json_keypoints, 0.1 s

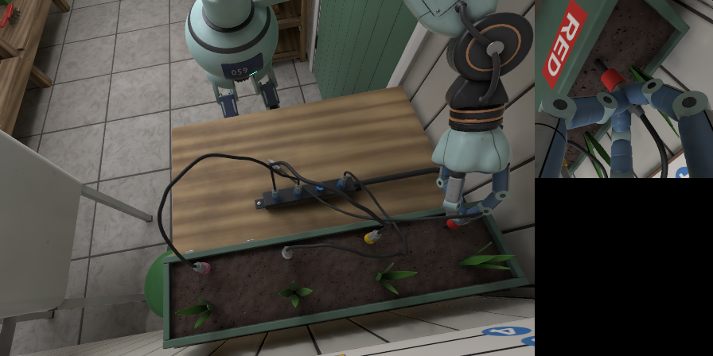R 722 243 919, 68 -6 -73, 73 -5 68, 1, tips 0 -3 141, 11 3 144, -10 3 145. Base. Camera 747 -68 1353, -40 4 -92, 28 96 -8
{"arm": {"points": [640.2, 250.0, 1006.6, 714.3, 243.4, 911.9, 729.4, 242.5, 926.0], "thumb": [0.0, -3.2, 140.8], "index": [10.5, 3.2, 144.5], "middle": [-10.4, 3.0, 144.5]}, "base": [0.0, 0.0, 0.000]}

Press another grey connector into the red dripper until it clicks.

{"arm": {"points": [642.1, 250.7, 1007.5, 711.3, 244.4, 908.5, 733.9, 243.0, 929.1], "thumb": [0.0, 6.1, 134.9], "index": [-14.5, -8.5, 126.3], "middle": [14.5, -8.7, 126.3]}}
